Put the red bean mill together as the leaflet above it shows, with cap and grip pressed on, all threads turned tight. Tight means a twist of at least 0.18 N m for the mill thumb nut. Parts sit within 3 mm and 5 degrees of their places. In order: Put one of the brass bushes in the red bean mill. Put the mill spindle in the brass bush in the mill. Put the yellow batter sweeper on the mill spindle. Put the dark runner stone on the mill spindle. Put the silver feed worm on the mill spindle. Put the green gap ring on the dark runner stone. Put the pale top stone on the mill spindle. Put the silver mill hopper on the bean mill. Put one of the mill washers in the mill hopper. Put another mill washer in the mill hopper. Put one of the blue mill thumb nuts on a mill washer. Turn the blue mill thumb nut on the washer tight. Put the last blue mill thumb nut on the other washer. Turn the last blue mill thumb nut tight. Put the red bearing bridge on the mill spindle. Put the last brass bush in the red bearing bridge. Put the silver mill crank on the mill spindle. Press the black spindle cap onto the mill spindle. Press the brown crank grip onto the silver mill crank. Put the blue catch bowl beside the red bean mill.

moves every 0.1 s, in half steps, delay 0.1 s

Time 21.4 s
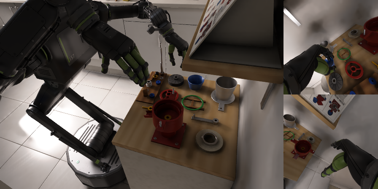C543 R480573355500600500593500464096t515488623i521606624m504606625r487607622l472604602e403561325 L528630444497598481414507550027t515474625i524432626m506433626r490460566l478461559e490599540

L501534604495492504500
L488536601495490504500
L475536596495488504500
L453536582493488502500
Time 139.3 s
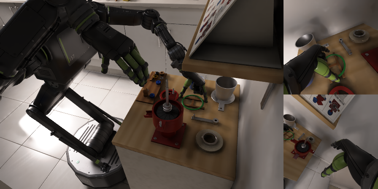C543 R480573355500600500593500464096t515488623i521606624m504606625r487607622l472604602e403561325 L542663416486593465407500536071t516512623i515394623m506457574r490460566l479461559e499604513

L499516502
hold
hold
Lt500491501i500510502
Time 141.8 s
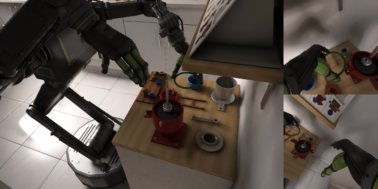C543 R480573355500600500593500464096t515488623i521606624m504606625r487607622l472604602e402561325 L530619402484593466410500543068t516510624i515398625m506457567r490459560l478460554e502583506

L459408455499506502500
L455414450500506500500
L449426438500506500500
L446444431500506500500
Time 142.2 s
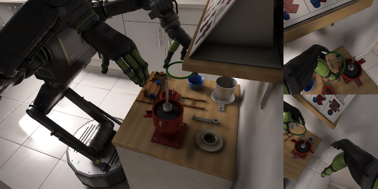C543 R480573355500600500593500464096t515488623i521606624m504606625r487607622l472604602e403561325 L521599392482593467412499547068t515510624i515398624m506456567r490458559l478460553e501572496

L448468435500506500500
L459494448498506499500
L477526471e496508475
L493554490e503522492
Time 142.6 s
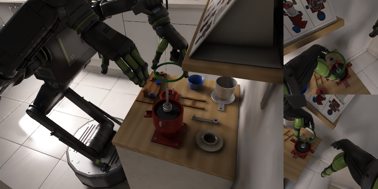C543 R480573355500600500593500464096t515488623i521606624m504606625r487607622l472604602e403561325 L511592378480593468414499551068t515510624i515398624m506456567r490458559l478460553e499568482

L497582500e509542501
L498600503e510554507
L498608503e508558503
L499604502e505556504
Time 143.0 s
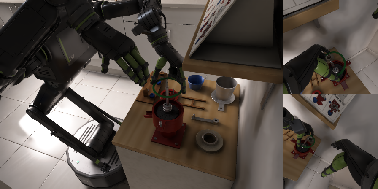C543 R480573355500600500593500464096t515488623i521606624m504606625r487607622l472604602e403561325 L510609376480592467414500551068t515510624i515398624m506456567r490458559l478460553e500575482

L498584503
L499560504500500500500
L499532504
L500510503
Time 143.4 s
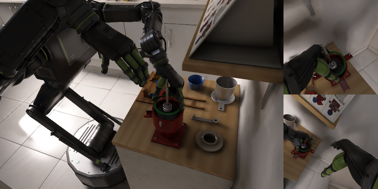C543 R480573355500600500593500464096t515488623i521606624m504606625r487607622l472604602e403561325 L509627376480592467414500551068t515510624i515398624m506456567r490458559l478460553e501585483

L499500502
hold
hold
hold
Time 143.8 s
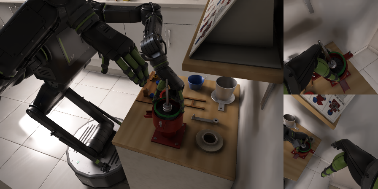C543 R480573355500600500593500464096t515488623i521606624m504606625r487607622l472604602e403561325 L510629376480592467414500551068t515510624i515398624m506456567r490458559l478460553e501586483

hold
L498502506
L496506509
L497508508
L498506503
L498504503
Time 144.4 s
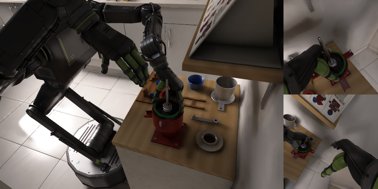C543 R480573355500600500593500464096t515488623i521606624m504606625r487607622l472604602e403561325 L509631377480592467414500551068t515510624i515398624m506456567r490458559l478460553e501587484

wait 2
L499496502
Lt500492502i500506502
Lt500498501i500502501
Lt500501500i500499500
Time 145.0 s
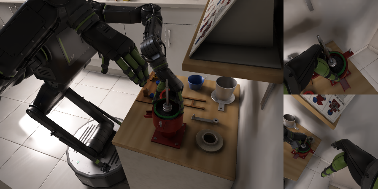C543 R480573355500600500593500464096t515488623i521606624m504606625r487607622l472604602e403561325 L509631377480592467414500551068t515510624i515397624m506456567r490458559l478460553e501587484

Lt500503499i500498499
Lt500504499i500496499
Lm500501503r500501503l500501502
Lt500501500i500497499m500501505r500502503l501502503
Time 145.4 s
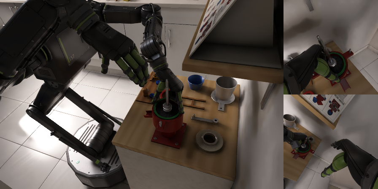C543 R480573355500600500593500464096t515488623i521606624m504606625r487607622l472604602e403561325 L509631377480592467414500551072t515513623i515396624m506456567r490458559l478460553e501587484

Lt500498501m500500506r500502504l501502503
Li500501501m500500504r500501503l501501503
hold
Lm500500501r500500502
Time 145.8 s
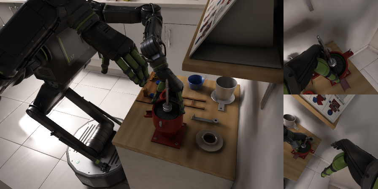C543 R480573355500600500593500464096t515488623i521606624m504606625r487607622l472604602e403561325 L509631377480592467414500551073t515513623i515394623m506456573r490460564l479462557e501587484

Ri498500500m500487500r500495501 Lm500500501r500500502l500500501
Ri496500500m500461491r500472499l501485506
Ri495500500m501444468r501440477l505454502 Ll500499501
Rm502454454r502442452l507437477
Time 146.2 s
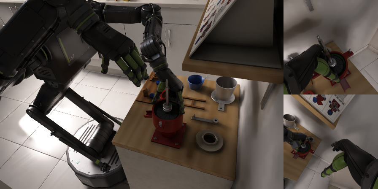C543 R480573355500600500593500464088t515488623i518605624m504578621r487587622l473595607e403561325 L509631377480592467414500551072t515512623i515394623m506457574r490460566l479462559e501587484

Ri498500500m502478461r505468448l506454454
Rl504483460
Rm500499493r500500489l501499481
Rm500500498l500501494
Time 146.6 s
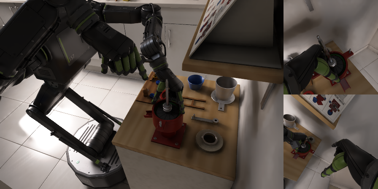C543 R480573355500600500593500464072t515488623i515605624m506544576r490540568l478539565e403561325 L509631377480592467414500551072t515512623i515394623m506457574r490460566l479461559e501587484

Rr500500499l501500496
hold
hold
hold
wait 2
